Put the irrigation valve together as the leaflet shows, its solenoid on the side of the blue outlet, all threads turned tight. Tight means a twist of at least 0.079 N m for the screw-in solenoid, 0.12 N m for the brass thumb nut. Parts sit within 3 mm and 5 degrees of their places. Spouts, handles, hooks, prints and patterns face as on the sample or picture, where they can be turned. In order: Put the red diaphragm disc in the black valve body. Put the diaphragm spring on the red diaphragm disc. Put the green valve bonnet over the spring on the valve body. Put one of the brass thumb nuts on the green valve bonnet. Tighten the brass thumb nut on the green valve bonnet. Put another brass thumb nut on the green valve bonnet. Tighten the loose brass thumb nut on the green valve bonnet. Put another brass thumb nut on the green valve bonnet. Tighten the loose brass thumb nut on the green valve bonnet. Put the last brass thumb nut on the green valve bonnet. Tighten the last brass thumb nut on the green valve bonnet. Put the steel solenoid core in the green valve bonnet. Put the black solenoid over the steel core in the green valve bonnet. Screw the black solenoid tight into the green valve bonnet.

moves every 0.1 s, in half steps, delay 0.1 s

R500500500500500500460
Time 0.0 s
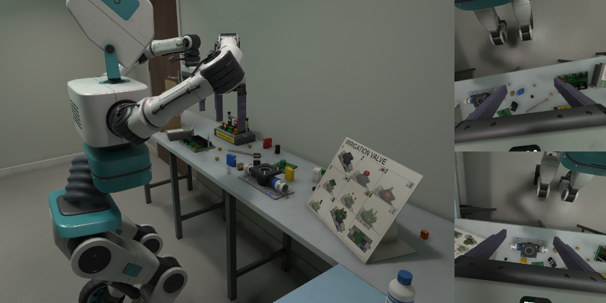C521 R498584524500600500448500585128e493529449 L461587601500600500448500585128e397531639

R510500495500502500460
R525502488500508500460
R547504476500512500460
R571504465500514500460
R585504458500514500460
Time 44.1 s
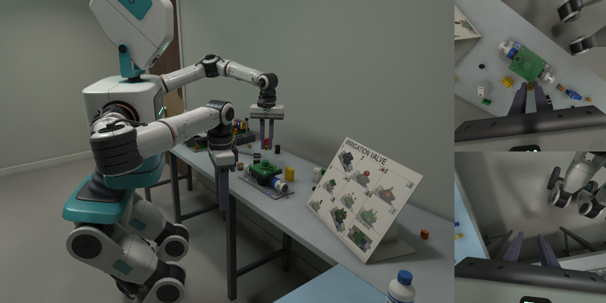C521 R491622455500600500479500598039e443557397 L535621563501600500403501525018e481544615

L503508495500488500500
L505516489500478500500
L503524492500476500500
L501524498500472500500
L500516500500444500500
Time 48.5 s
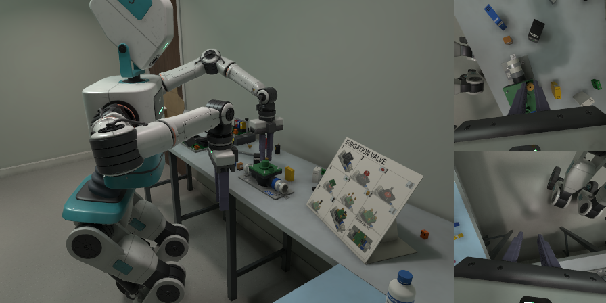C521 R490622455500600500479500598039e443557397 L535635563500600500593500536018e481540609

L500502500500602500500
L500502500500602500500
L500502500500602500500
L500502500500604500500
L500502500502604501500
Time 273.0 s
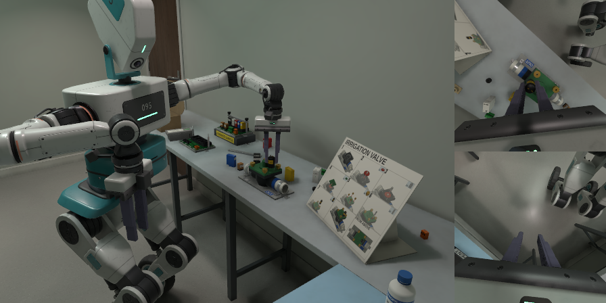C521 R439622423500600500530500596039e368558396 L537628543500600500407500536026e505556611

L502500504501606498500
L502500504501608498500
L502500504501608498500
L502500504501608498500e500500500
L502500504501606498500
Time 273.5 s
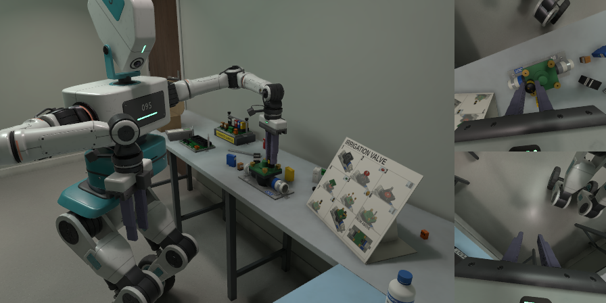C521 R438622423500600500530500596039e368558396 L537628543500600500484500599026e505557611

L503500502501606498500
L503500502501608498500
L502500501501608498500e500500500
L502500501501600498510
L502500501501562498507
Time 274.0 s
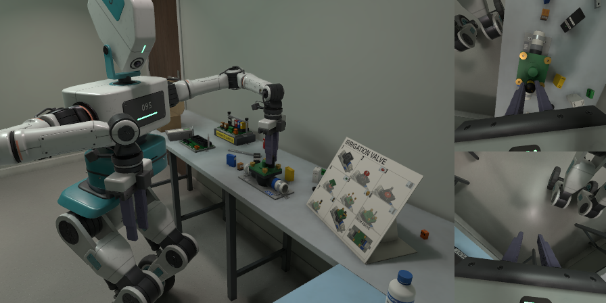C521 R439622423500600500530500596039e368558396 L537628543500600500575500566026e506558611

hold
hold
hold
hold
L500500500500500500500
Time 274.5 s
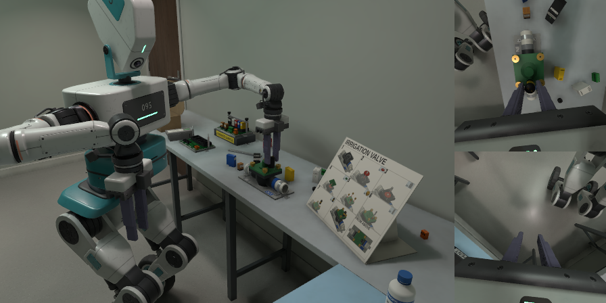C521 R438622423500600500530500596039e368558396 L537628543500600500580500559033e506558611

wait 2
L500500500500454500500
L500500500500408500500
L500500500498394499500e499490497
L500500500498394499500
L500498500500392500500
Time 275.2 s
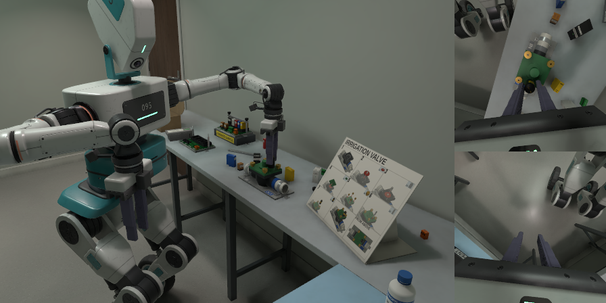C521 R438622423500600500530500596039e368558396 L538628543501600500528500596033e505557611

L500500500500392500500
L500502500500392500500
L500500500500392500500e499494502
L500500500498394499500
L500500500498394499500
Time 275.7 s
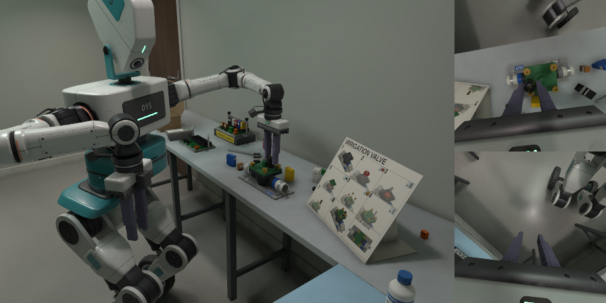C521 R439622423500600500530500596039e368557396 L538628543500600501431500573033e505556611

L500500500500392500500e499492497
L500500500500392500500
L500500500498392499500
L500500500498392499500
L500500500500394500500e499492497
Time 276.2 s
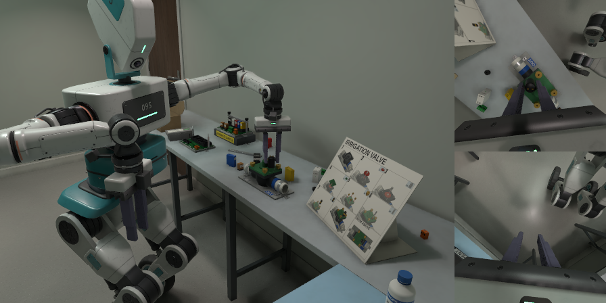C521 R438622423500600500530500596039e368558396 L537628543501600500402501478033e505555611

L500500500500394500500
L500498500498392499500
L500500500498392499500
L500500500500392500500e499490497
L500500500500392500500
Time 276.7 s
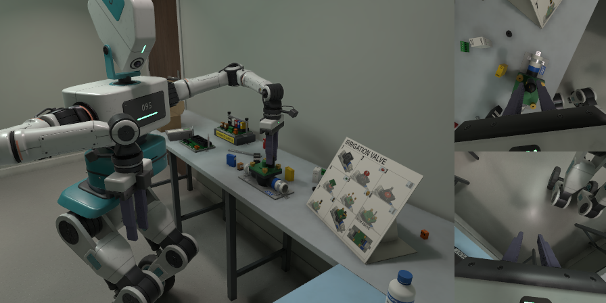C521 R439622423500600500530500596039e368558396 L537628543500600500469500405033e505553611

L501500498500394500500
L500500500500394500500
L500500500500392500500e498490499
L500500500498392499500
L500500500500392500500
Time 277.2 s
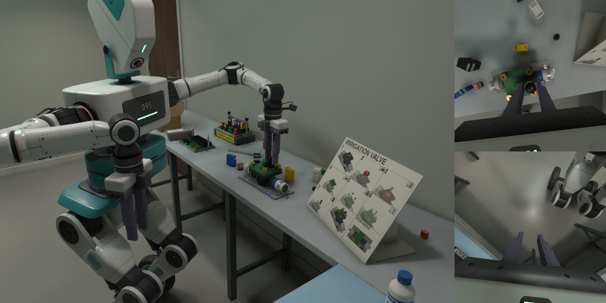C521 R438622423500600500530500596039e368557396 L538628543500600500566500425033e505551610

L500500500500392500500
L500500500500394500500e498492499
L500500500500402500500
L500500500500438500500
L500500500500478500500
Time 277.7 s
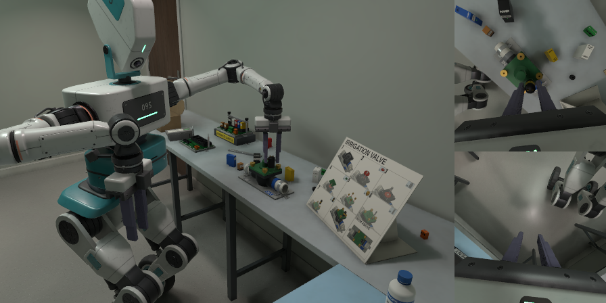C521 R438622423500600500530500596039e368557396 L538628543500600500599500511033e505550610

hold
L500500500500502500487
hold
L500500500500500500500
hold
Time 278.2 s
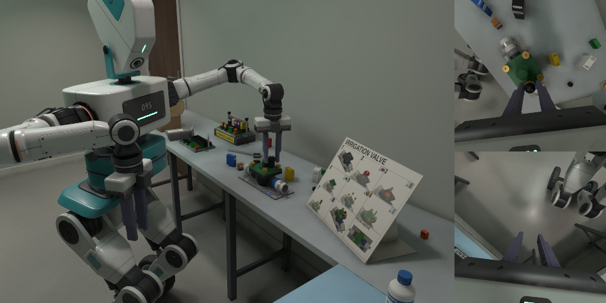C521 R439622423500600500530500596039e368557396 L538628543500600500599500515029e505550610

hold
hold
L500500500500500500492
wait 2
L500500500500546500500
L500500500500592500500
L500500500500606500500e500502500
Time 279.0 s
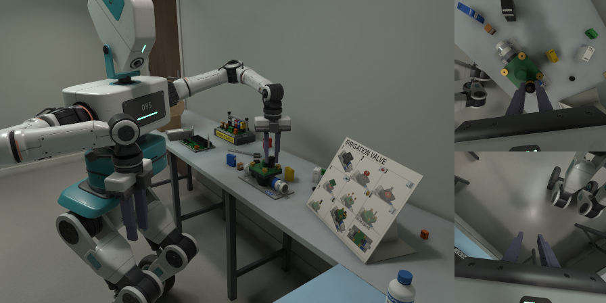C521 R439622423500600500530500596039e368557396 L537628543500600500598500480025e505551610

L500500500500606500500
L500500500502608501500
L499500502502608501500
L499500502500608500500
L499500502502608501500e500500500
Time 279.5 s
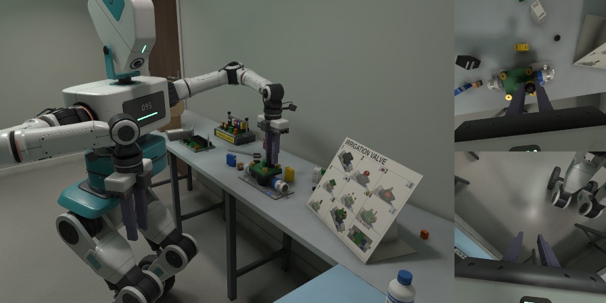C521 R439622423500600500530500596039e368558396 L538628543500600500533499406025e505553611

L499500502503606499500
L499500502501606498500
L499500502503608499500
L498500503503608499500e501500498
L498500503503608499500
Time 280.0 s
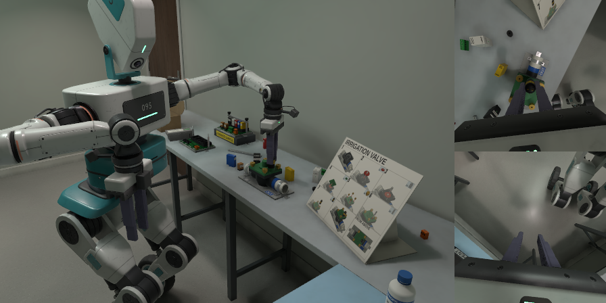C521 R439622423500600500530500596039e368558396 L538628543500600500436500423025e505554611

L499500504503608499500
L499500504501606498500
L499500504501606498500
L499500504501608498500e500500500
L499500504501608498500
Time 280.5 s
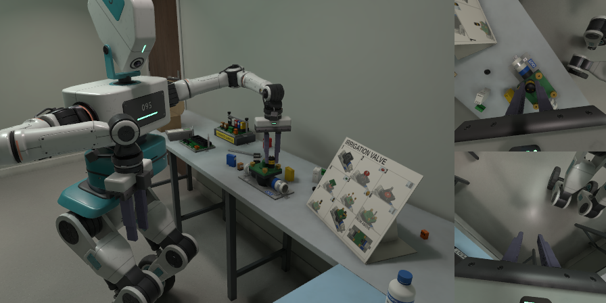C521 R439622423500600500530500596039e368558396 L537628543500600500401500516025e505555611

L501500503501608498500
L502500504501606498500
L502500504501606498500e499500502
L502500504501608498500
L502500504501608498500
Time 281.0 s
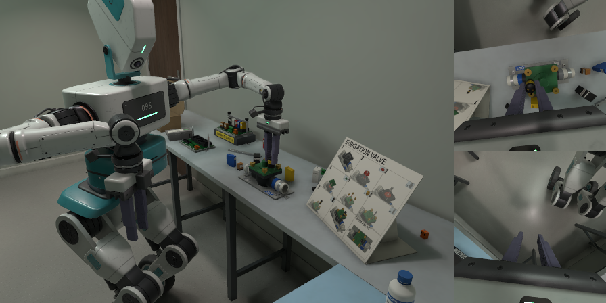C521 R438622423500600500530500596039e368558396 L537628543500600500464500593025e505556611

L502500504501606498500
L502500504501606498500e500498500
L503500502501608498500
L502500501501608498500
L502500501500600500500
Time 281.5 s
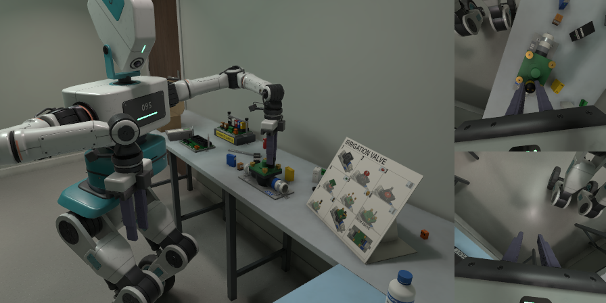C521 R439622423500600500530500596039e368558396 L538628543500600500560500580026e506558611

L499500502500564500500
L501500503501526498500
hold
hold
L501500503500502500510
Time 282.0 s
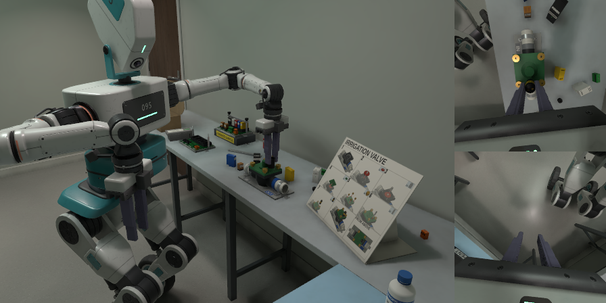C521 R438622423500600500530500596039e368558396 L537628543500600500580500560025e506558611

L501500503500502500508
hold
hold
L500500500500502500500
hold
L501496498
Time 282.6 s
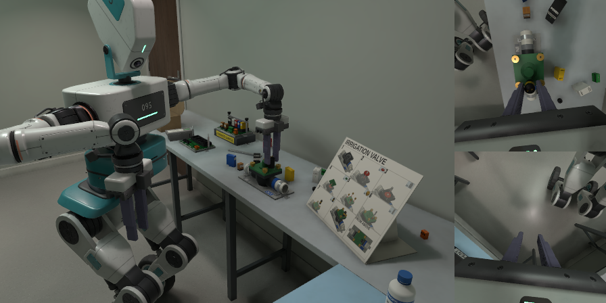C521 R439622423500600500530500596039e368558396 L537628543500600500580500560033e505558612

L500482500
L498462499500500500540
L497432498500500500540
L493410496500500500540e497460491
L475408484502500501540
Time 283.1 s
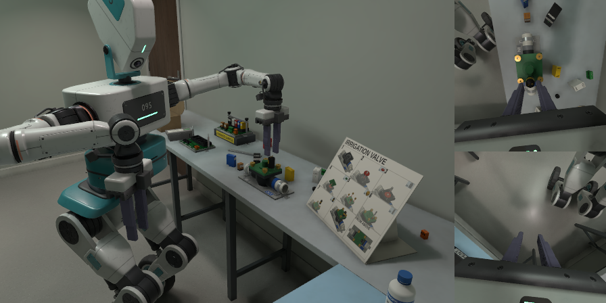C521 R439622423500600500530500596039e368558396 L537614543501600500580500559054e505553611

L455418470502500501535
L436438458
L428458453
L441474462
L461484475
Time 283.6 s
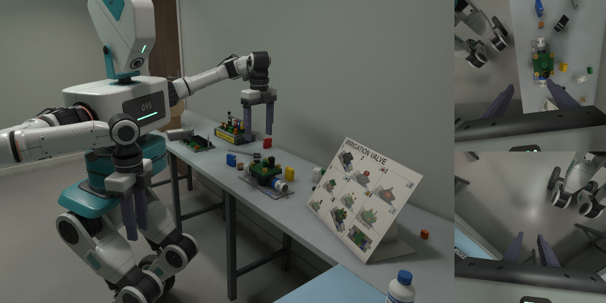C521 R438622423500600500530500596039e368558396 L521598533501600501580499559089e505545604

L480494487
hold
hold
hold
hold
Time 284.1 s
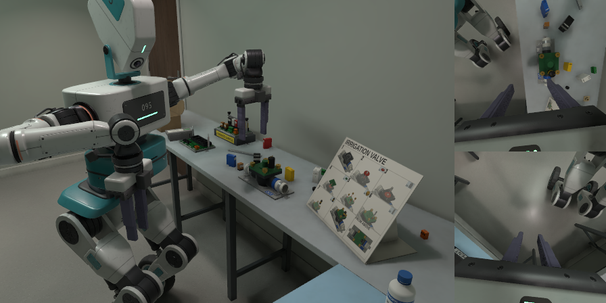C521 R439622423500600500530500596039e368558396 L518597531500600500580500559089e505544603

hold
hold
hold
hold
hold
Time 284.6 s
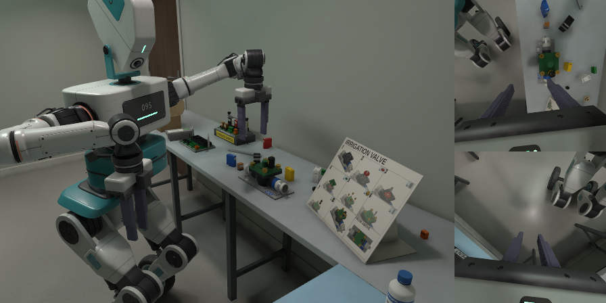C521 R438622423500600500530500596039e368558396 L519598531500600500580500559089e505544603

hold
hold
hold
hold
hold
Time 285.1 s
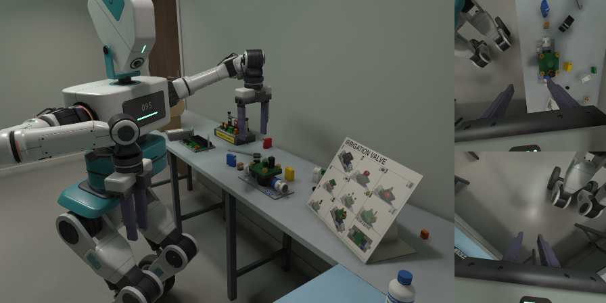C521 R438622423500600500530500596039e368558396 L519598531500600500580500559089e505544603

done
